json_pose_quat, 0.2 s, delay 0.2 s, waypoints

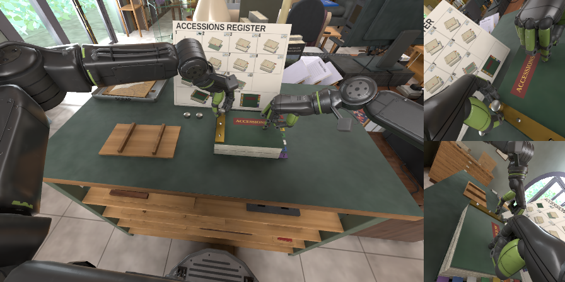R 496 -116 69, 8 35 -93, 20 91 36, 0, tips 21 44 80, 17 50 125, 6 44 75, -10 40 66, -20 34 61. L 545 30 80, -1 0 -100, -83 55 1, 26, tips 15 -27 124, 24 -68 125, 6 -68 126, -10 -40 61, -22 -39 55. Base. Head 7 49. Camera 98 9 436, 65 8 -75, 12 -99 0
{"right": {"position": [0.496, -0.116, 0.069], "rotation": [0.020, 0.105, 0.978, 0.180], "gripper": 0.000, "thumb": [0.021, 0.044, 0.080], "index": [0.017, 0.050, 0.125], "middle": [0.006, 0.044, 0.075], "ring": [-0.010, 0.040, 0.066], "little": [-0.020, 0.034, 0.061]}, "left": {"position": [0.545, 0.030, 0.080], "rotation": [0.002, 0.474, -0.881, -0.002], "gripper": 0.026, "thumb": [0.015, -0.027, 0.124], "index": [0.024, -0.068, 0.125], "middle": [0.006, -0.068, 0.126], "ring": [-0.010, -0.040, 0.061], "little": [-0.022, -0.039, 0.055]}, "base": [0.000, 0.000, 0.000], "head": [0.120, 0.852]}

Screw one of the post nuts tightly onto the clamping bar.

{"right": {"position": [0.495, -0.117, 0.058], "rotation": [0.017, 0.104, 0.980, 0.171], "index": [0.017, 0.049, 0.125], "middle": [0.006, 0.043, 0.074]}, "left": {"position": [0.546, 0.029, 0.079], "rotation": [0.003, 0.633, -0.774, -0.002], "middle": [0.007, -0.068, 0.125], "ring": [-0.010, -0.039, 0.062], "little": [-0.021, -0.039, 0.056]}}
